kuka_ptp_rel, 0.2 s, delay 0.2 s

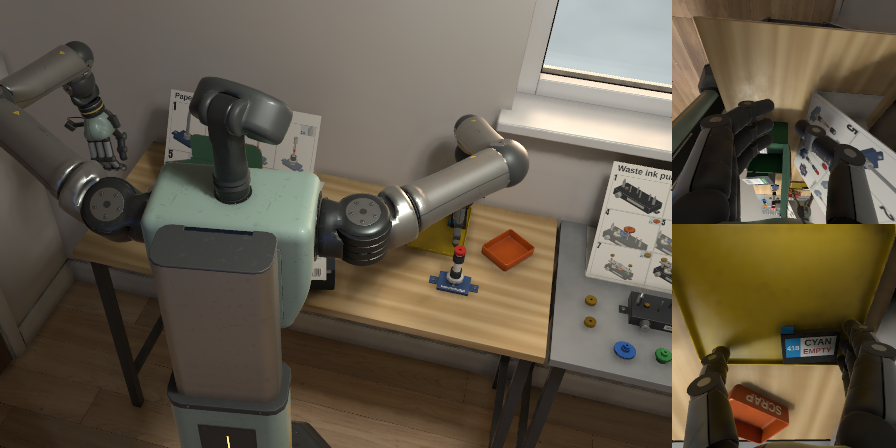R joints 99 57 -124 78 -64 10 116, 548 -481 28, 1 0 -100, 100 -8 1, 126, tips 0 -74 145, 23 72 147, 0 72 147, -23 72 147. L joints 126 61 -133 91 -75 31 -73, 512 407 185, -5 -26 -97, 98 -18 0, 24, tips 0 22 145, 23 -20 146, 0 -20 146, -23 -20 146. Torso joints 677. Base. Camera -951 -254 1430, 72 5 -69, 9 -100 2

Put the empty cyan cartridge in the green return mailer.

L: GRIP(24.3)
